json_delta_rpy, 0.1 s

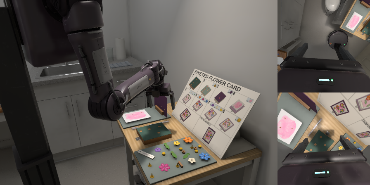R 472 -98 139, 20 -2 -98, 40 -91 10, 110. L 335 405 441, 0 0 -100, 0 -100 0, 110. Base. Camera -127 -729 567, 55 75 -37, 79 -61 -6

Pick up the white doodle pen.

{"right": {"position": {"x": -7.8, "y": -6.7, "z": -7.9}, "rotation": {"roll": 0.5, "pitch": 1.6, "yaw": -5.2}}}
